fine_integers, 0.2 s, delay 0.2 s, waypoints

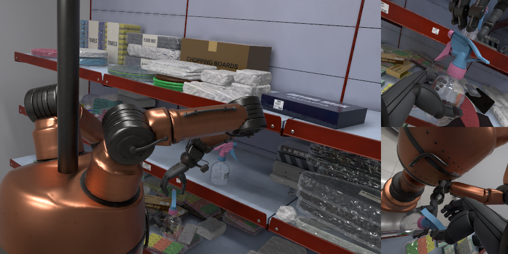R 380 -36 1160, 11 -2 -99, -75 65 -10, 41, tips 12 13 104, 18 66 105, 3 66 105, -10 66 102. L 379 -46 1027, 43 -85 -31, -89 -46 4, 61, tips 13 -2 104, 18 -76 106, 3 -77 105, -10 -77 102. Camera -484 -770 1720, 75 60 -27, 64 -76 10
37951,-3582,116014,-12645,27725,-1050,4053,1232,1278,10409,1780,6622,10516,333,6559,10496,-1027,6641,10241,37937,-4613,102688,18302,-10802,12990,6142,1319,-215,10447,1771,-7573,10552,326,-7660,10530,-1046,-7659,10207

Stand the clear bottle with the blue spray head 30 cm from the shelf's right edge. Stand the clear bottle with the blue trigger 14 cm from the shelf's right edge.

37822,-6610,118313,-19080,22109,-1901,5639,1262,272,10418,1770,7524,10516,330,7621,10494,-1077,7607,10237,37938,-4661,102636,18301,-10922,12942,4678,1450,-3529,10037,1725,-5658,10456,321,-6631,10442,-1000,-7089,10208
